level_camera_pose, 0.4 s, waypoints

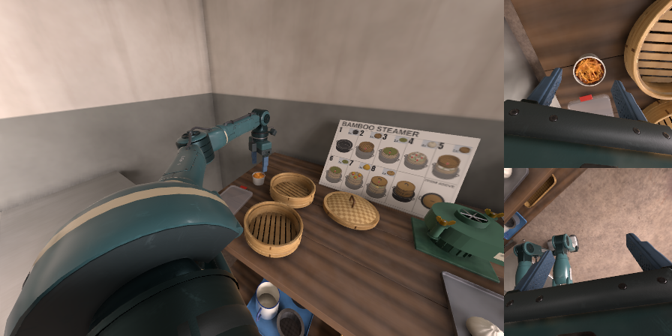R 480 280 -247, 0 100 0, 53 0 -85, 110. L 33 364 657, 1 100 -1, 50 -1 -87, 76. Base. Head 58 30. Camera 455, 0 50 87, 100 0 0
R620570188500600500553500415110 L508591414501600499550499413076 B500500500 E500500

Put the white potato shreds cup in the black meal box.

L508591417501600500549500413076 E499500
